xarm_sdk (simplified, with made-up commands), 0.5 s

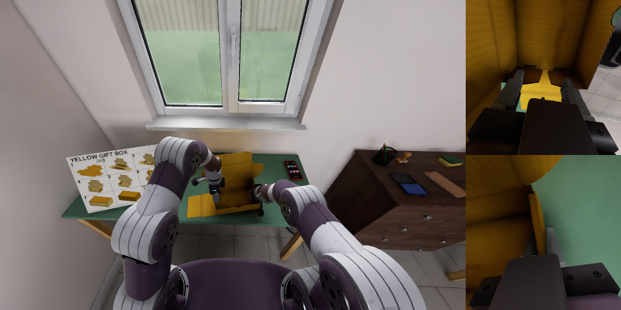R 500 -106 771, 54 8 -84, 17 -98 2, 13. L 456 99 824, 1 0 -100, -100 -9 -1, 66. Base. Camera 22 3 1517, 72 2 -69, 3 -100 0
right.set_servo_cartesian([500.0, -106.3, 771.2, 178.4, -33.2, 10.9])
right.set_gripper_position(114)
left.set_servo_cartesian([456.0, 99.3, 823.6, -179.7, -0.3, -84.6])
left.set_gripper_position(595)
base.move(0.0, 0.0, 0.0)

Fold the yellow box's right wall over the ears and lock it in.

right.set_servo_cartesian([501.8, -109.5, 759.8, 177.1, -33.5, 10.6])
right.set_gripper_position(84)
left.set_servo_cartesian([454.1, 99.4, 815.4, -179.7, -0.5, -84.6])
left.set_gripper_position(606)
base.move(0.0, -0.1, 0.0)
